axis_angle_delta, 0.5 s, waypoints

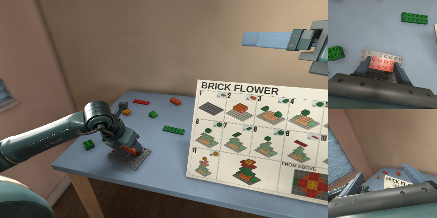R 471 -19 392, 59 80 -7, 80 -60 -6, 110. L 430 306 30, 46 -4 -89, -8 -100 0, 62. Base. Head 24 31. Camera 111 36 428, 78 35 -52, 41 -91 0

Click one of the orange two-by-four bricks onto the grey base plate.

right position: 0.0 0.1 0.1; rotation: -0.77 0.57 0.27 0.1
left position: 0.0 0.0 -0.1; rotation: -0.59 0.80 -0.11 0.8; gripper: 7.8
base: 0.0 0.0 0.0
